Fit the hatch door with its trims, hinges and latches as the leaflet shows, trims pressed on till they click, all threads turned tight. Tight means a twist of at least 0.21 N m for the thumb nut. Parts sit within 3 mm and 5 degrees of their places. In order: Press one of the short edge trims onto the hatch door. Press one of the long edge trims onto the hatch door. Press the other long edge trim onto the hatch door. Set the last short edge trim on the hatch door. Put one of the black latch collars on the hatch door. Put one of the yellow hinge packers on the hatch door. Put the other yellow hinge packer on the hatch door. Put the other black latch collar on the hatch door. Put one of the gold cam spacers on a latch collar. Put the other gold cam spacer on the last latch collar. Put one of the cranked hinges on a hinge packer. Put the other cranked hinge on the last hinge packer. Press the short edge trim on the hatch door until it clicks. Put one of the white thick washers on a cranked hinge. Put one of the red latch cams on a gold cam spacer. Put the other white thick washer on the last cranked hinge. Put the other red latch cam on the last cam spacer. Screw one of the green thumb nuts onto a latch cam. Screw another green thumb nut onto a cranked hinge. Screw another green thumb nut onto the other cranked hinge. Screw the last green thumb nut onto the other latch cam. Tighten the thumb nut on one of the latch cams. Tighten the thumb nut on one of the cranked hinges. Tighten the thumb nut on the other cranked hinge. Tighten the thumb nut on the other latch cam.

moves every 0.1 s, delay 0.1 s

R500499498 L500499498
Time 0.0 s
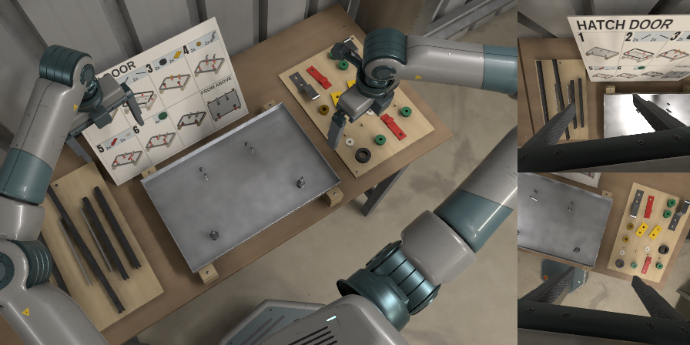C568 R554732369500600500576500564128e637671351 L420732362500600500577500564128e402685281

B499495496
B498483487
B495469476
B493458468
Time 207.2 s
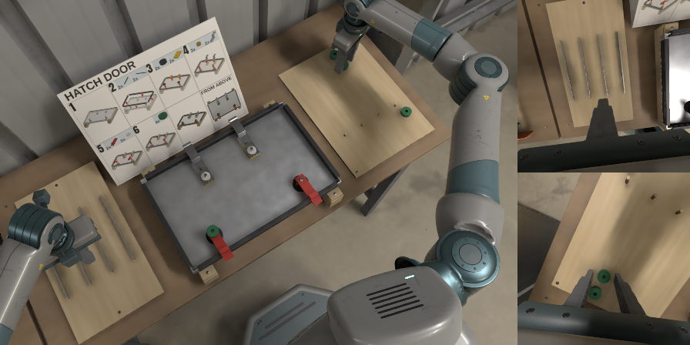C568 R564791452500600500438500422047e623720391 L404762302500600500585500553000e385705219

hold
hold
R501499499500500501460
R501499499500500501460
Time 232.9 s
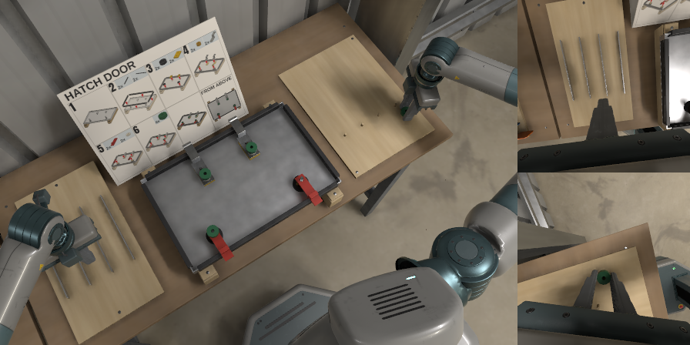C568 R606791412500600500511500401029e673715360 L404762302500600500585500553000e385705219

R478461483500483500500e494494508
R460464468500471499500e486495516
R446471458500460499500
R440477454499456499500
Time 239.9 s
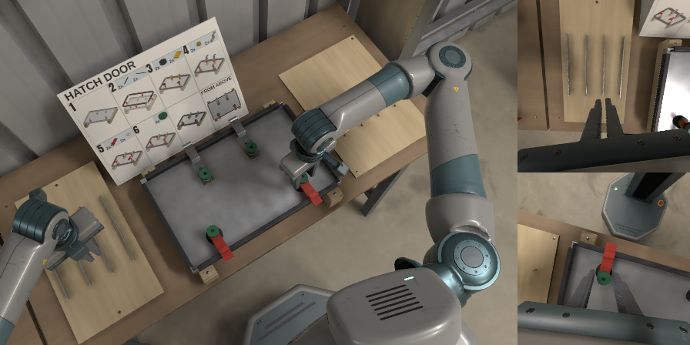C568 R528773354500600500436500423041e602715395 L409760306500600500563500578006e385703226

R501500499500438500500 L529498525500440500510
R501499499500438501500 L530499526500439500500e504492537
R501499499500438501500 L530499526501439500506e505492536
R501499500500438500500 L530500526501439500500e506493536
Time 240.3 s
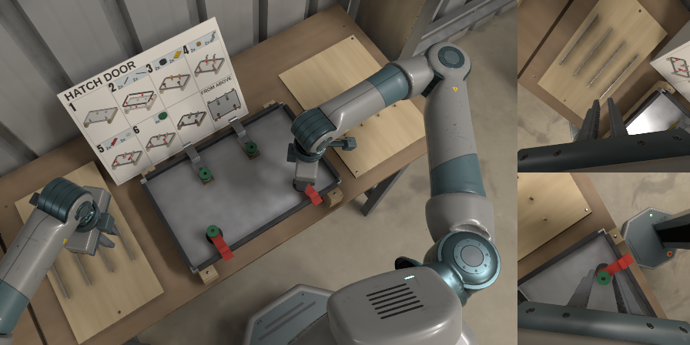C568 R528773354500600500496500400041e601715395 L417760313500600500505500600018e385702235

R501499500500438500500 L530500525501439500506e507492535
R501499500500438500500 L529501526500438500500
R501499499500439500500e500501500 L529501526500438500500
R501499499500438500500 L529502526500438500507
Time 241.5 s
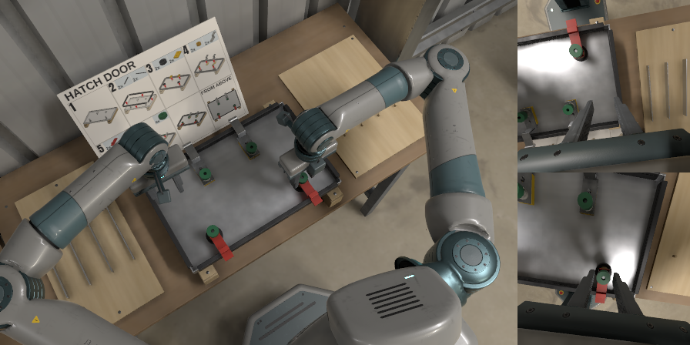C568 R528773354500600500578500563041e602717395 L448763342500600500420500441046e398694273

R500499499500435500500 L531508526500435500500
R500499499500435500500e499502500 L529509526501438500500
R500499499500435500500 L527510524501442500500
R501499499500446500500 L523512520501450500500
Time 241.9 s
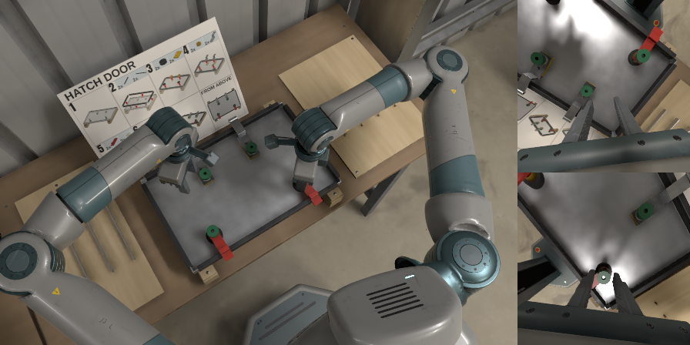C568 R528773354500600499501501600041e601718395 L460766353500600500492500400046e407692288

R500499499500467500500 L519514516501459500500
R500499499 L513513510501472500500
L507508505
L503503501500494499500
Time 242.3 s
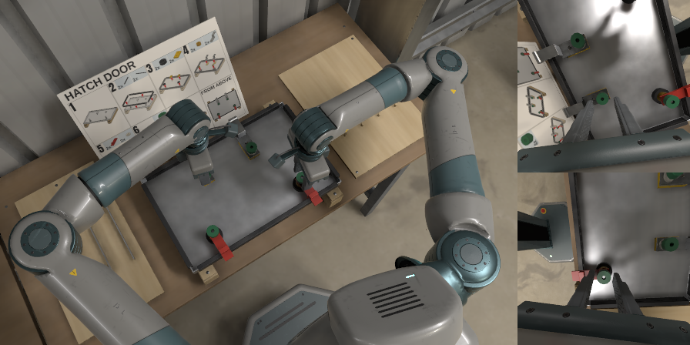C568 R528773355500600499463501593041e601718395 L466771358499600500538500407046e412694294

hold
hold
hold
hold
hold
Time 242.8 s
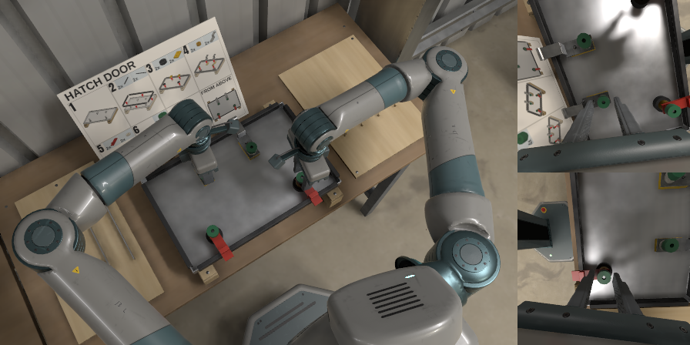C568 R528773354500600499463501593041e601718395 L466772358500600500540500408046e412694294

R500499498
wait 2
R499498498501500501500 L499506499
L499512499501500501500
L499515499
R500498499 L500512499
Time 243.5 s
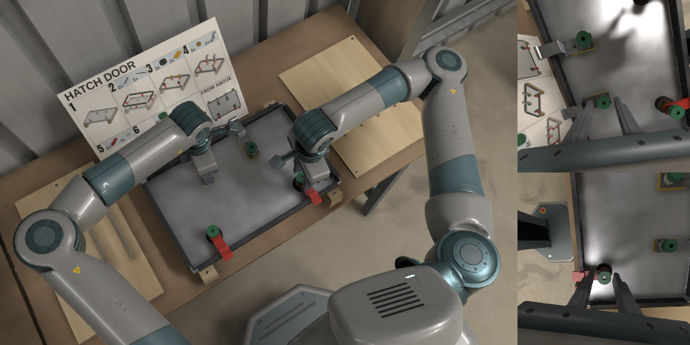C568 R528773354500600500464500593041e601718395 L466774358500600500540500409046e412695294

L501507499
hold
hold
R500499499500500500460 L500499499500500500460
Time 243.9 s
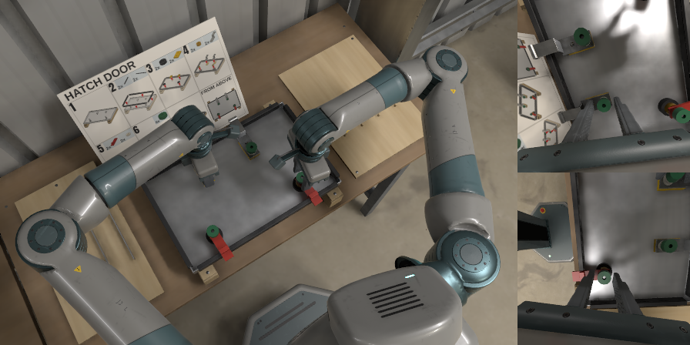C568 R528773354500600500463500593041e601718395 L466777358499600501540501408046e412697294

L500499499500500500460
L500499499500500500460
L500499499500500500490
R500499498500504500500 L500499499500504500490
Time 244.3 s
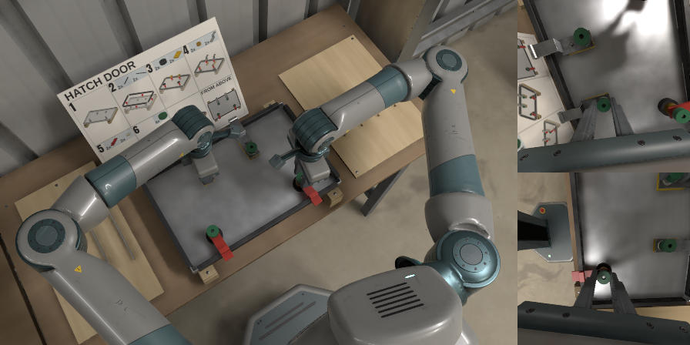C568 R528773354499600500464499593029e601718395 L466777358499600500540500408029e412697294

R500499498500523500500 L500499499500523500490e501500501
R500499498500545500500e499497500 L500499499500544500500
R500499498500561500500 L500499499500560500500
R500499498499567500500 L500499499500566500500
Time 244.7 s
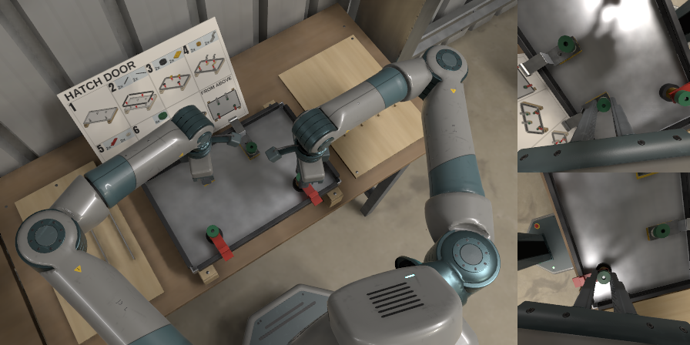C568 R528773354500600501505499600029e601717395 L466777358500600500499500400029e411697294

R500499498499569500500 L500499499500567500500
R500499498500569501500e501499500 L500499499500567501500
R500499498500569501500 L500499499500567501500
R500499498500569501500 L500499499500568501500
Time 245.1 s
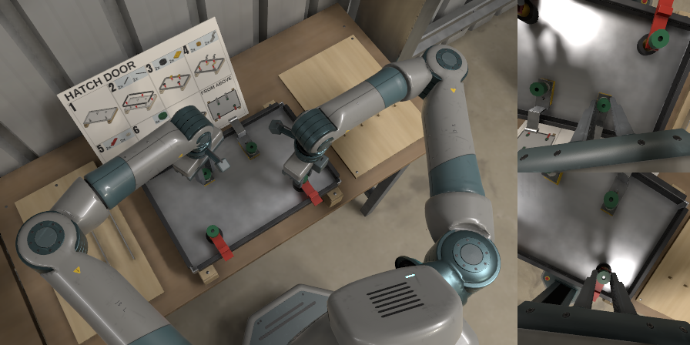C568 R528773354500600501570500572029e601717395 L466777358500600501435500424029e411699294

R500499498499569501500e502498500 L500498499500568501500
R500499498499569501500 L500498499500568501500
R500499498499569501500 L500498499500568501500e502502502
R500499498499569501500 L500498499500568501500
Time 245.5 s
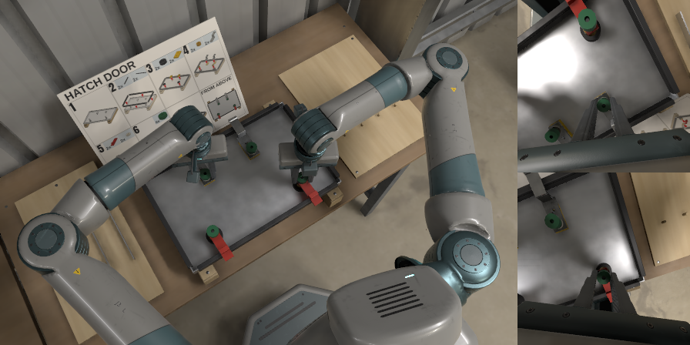C568 R528773354500600501600500497029e601716395 L466777358500600500400500496029e411701294

R500499498500569501500e501499500 L500498499500567501500
R500499498500569501500 L500498499500567501500
R500499498500568501500 L500498499500567501500
R500499498500569501500e502498500 L500498499500568501500
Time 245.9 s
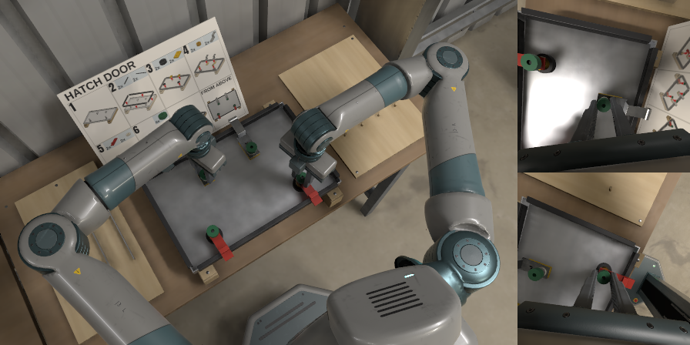C568 R528773354500600500557500418029e601716395 L466777358500600500435500576029e411702294

R500499498500569501500 L500498499500568501500
R501499498500569501500 L500498499500568501500
R501499498500569501500 L500498499500568500500
R501499498500569500500e501499500 L500498499500568500500
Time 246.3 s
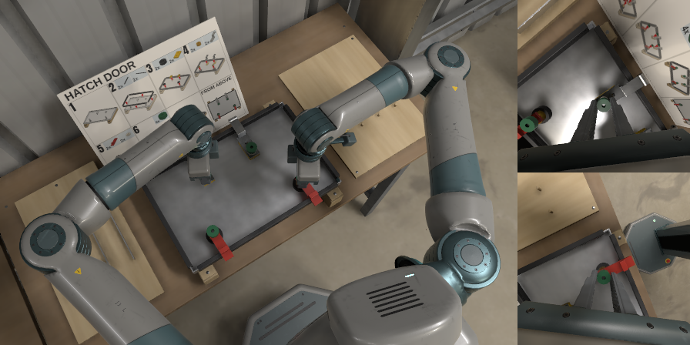C568 R528773354500600500478500402029e601715395 L466777358500600500512500599029e411704294

R501499498500569500500 L500498499500567500500
R501499498500569500500 L500498499500567500500
R500499498500569500500e499496500 L500498499500567500500e501501501
R500499498500569500500 L500498499500568500500
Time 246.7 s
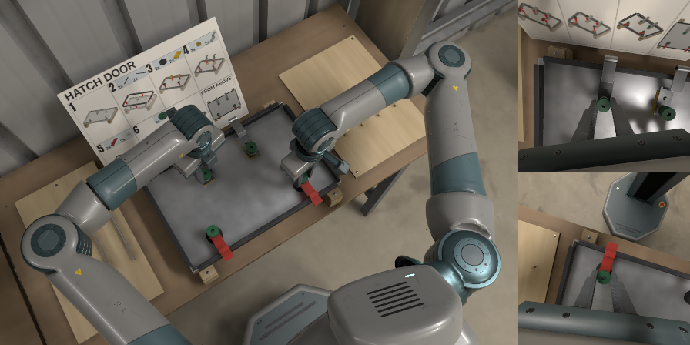C568 R528773354500600500413500451029e601714395 L466777358500600500580500560029e411705294

R500498498500568500500 L500498499500568500500
R500498498500568500500 L500498499500568500500
R500498498500569500500 L500498499500568500500
R500498498500565501500e501497500 L500498499500564500500
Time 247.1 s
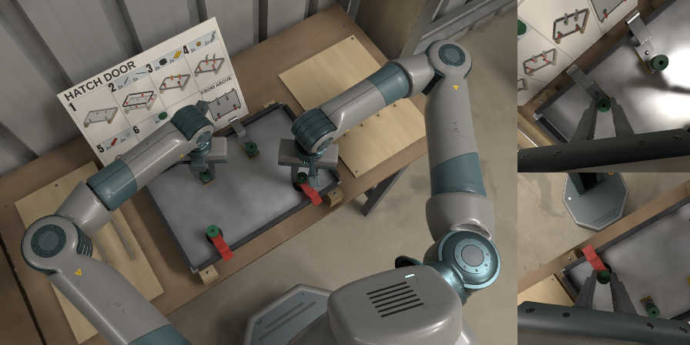C568 R528773354500600500405500530029e601713395 L466777358500600500599500483029e410706294

R500498498500546501500 L500498499500545500500
R500498498500524501500
L500498499500508500500
hold
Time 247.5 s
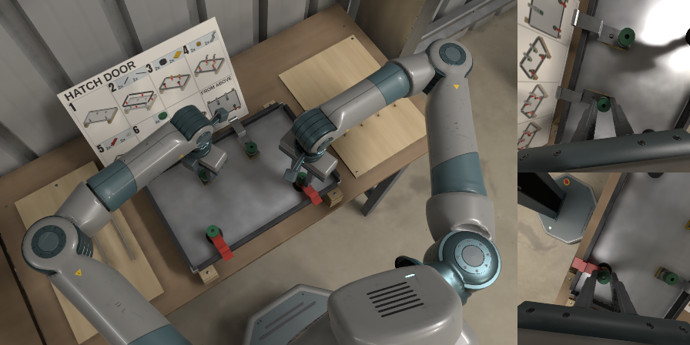C568 R528773354500600500424500565029e601713395 L466777358500600500585500447029e410706294

hold
hold
R500498498500500500512 L500498499500499500512
hold
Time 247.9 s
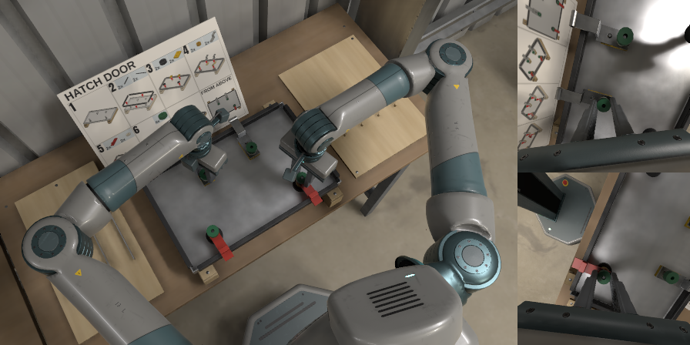C568 R528773354500600500425500566041e601712395 L466777358500600500584500445029e410706294

hold
hold
R500500499500496501500 L500499498500496500500
R500500499500476500500 L500499498500477500500
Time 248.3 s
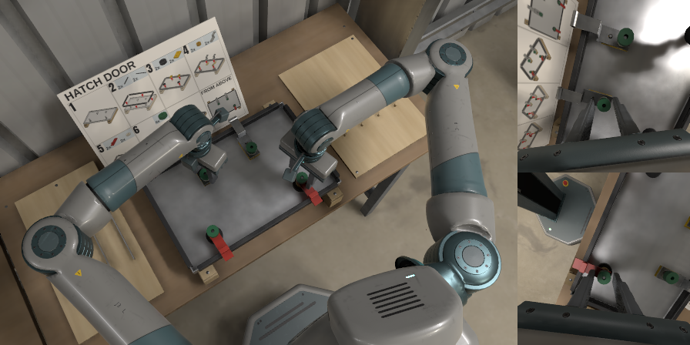C568 R528773354500600500424500565041e601712395 L466777359500600500585500447041e411706294

R500499499500454500500 L500499498500455500500e502497502
R500499499500439500500 L500499499500439500500
R500499499500433500500 L500499499501433500500
R500499499501432500500e499502500 L500499499501432500500
